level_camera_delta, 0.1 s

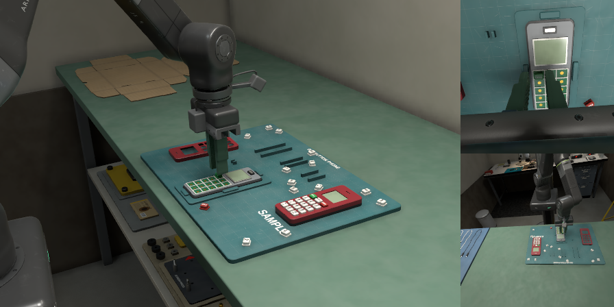R -52 465 1006, 0 100 0, 44 0 -90, 20. Base. Camera 507, -3 40 91, 100 6 0

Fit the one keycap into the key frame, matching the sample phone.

R513499529500480500500 B500500500
